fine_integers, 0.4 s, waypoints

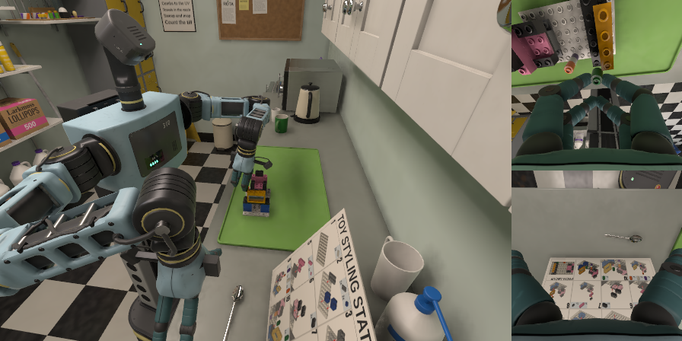R 466 -352 222, 0 0 -100, -25 97 0, 112, tips 19 -95 113, 19 94 113, -19 94 113, -19 -94 113. L 338 107 116, -17 -2 -99, 12 -99 -1, 9, tips 18 12 130, 19 -13 131, -19 -6 130, -19 4 130. Base. Camera 646 -520 636, -31 77 -55, 93 37 0
46615,-35242,22180,-4026,31132,24,11170,1856,-9457,11259,1857,9418,11331,-1857,9417,11332,-1857,-9419,11330,33793,10693,11555,31193,1906,-2685,901,1818,1245,12990,1857,-1276,13080,-1857,-572,13016,-1857,431,13000,0,0,0

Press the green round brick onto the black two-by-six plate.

46590,-35162,22224,-4027,31128,-4,11170,1857,-9459,11256,1857,9448,11306,-1857,9446,11307,-1857,-9449,11306,33651,10693,9233,31130,1845,-2752,0,1831,-432,12173,1657,1524,11480,-1857,1918,11457,-1857,-1995,11406,-5,5,0
